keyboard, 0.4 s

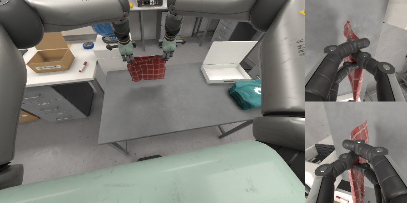R 83 380 623, -5 94 34, 16 34 -93, 0, tips 0 -5 143, 23 -12 140, 0 12 148, -23 -4 143. L -148 378 585, -5 94 34, -15 -34 93, 0, tips 0 1 142, 23 12 141, 0 -14 149, -23 5 143. Base. Head -10 55. Camera 1427, 0 82 57, 100 0 0

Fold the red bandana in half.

R> d3 f36 s18 k4 L> d3 f36 s18 k4 l1
